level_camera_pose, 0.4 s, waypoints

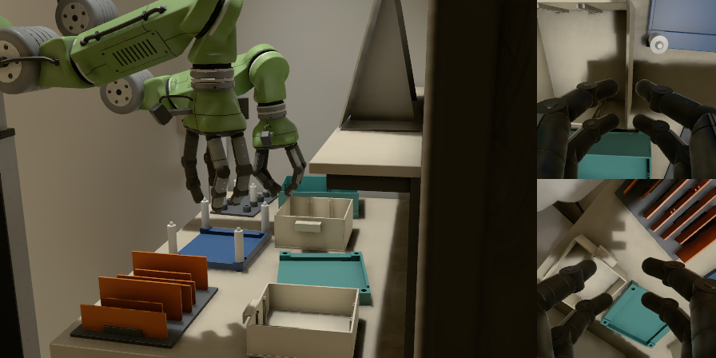R -79 242 864, -1 100 0, -54 0 84, 40, tips 18 -34 147, 18 22 147, -18 22 147, -18 -22 147. L 22 347 1276, 12 99 -2, -96 12 24, 14, tips 19 15 146, 18 -15 147, -18 -15 147, -18 14 147. Base. Camera 447, -1 25 97, 100 2 0
R480561466499600500446500584040t500500500i500500500m500500500r500500500 L506587569512599498404512524014t500500500i500500500m500500500r500500500 B500500500

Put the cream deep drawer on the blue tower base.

R480561466499600500446500584016t500515499i500492499m500492499r500508499 L506587569513599497404513524015i500499500m500499500r500501501
